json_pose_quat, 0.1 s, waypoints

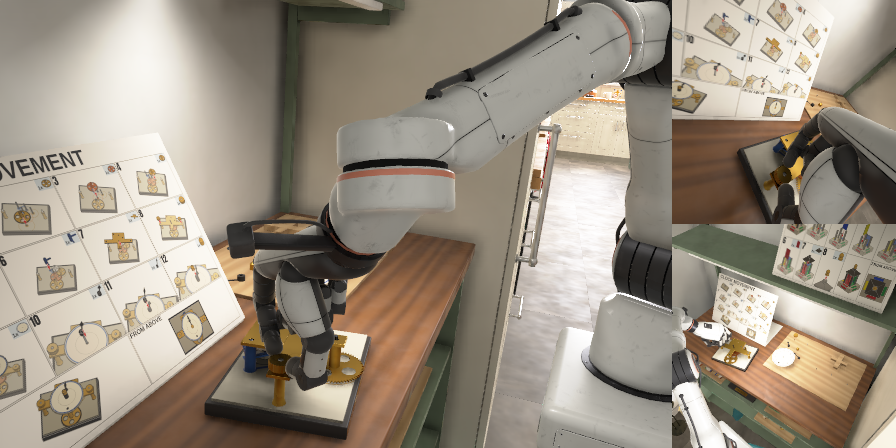R 452 461 62, 5 -3 -100, 78 -63 6, 12, tips 17 43 153, 25 88 155, 9 64 89, -14 61 80, -31 59 72. Camera 186 929 390, 40 -87 -29, -90 -44 7
{"arm": {"position": [0.452, 0.461, 0.062], "rotation": [0.024, 0.902, 0.431, 0.018], "gripper": 0.012, "thumb": [0.017, 0.043, 0.153], "index": [0.025, 0.088, 0.155], "middle": [0.009, 0.064, 0.089], "ring": [-0.014, 0.061, 0.080], "little": [-0.031, 0.059, 0.072]}}

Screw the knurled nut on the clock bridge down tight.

{"arm": {"position": [0.451, 0.461, 0.060], "rotation": [0.024, 0.900, 0.435, 0.014], "gripper": 0.017, "thumb": [0.022, 0.040, 0.154], "index": [0.025, 0.093, 0.156], "middle": [0.009, 0.063, 0.097], "ring": [-0.014, 0.060, 0.086], "little": [-0.030, 0.056, 0.080]}}
